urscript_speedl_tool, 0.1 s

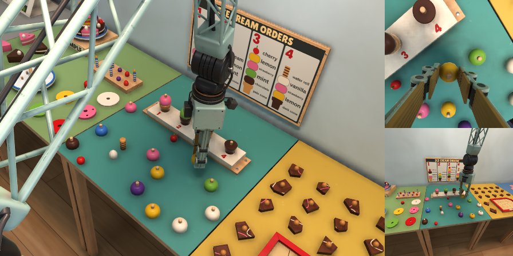R 94 810 761, 0 100 0, 8 0 -100, 41. Camera 883, 6 67 74, 100 -9 0

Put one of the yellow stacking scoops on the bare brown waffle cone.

speedl(in_tool([0.168, -0.087, -0.084, 0.00, 0.00, 0.00]), a=5)
rq_move(209)
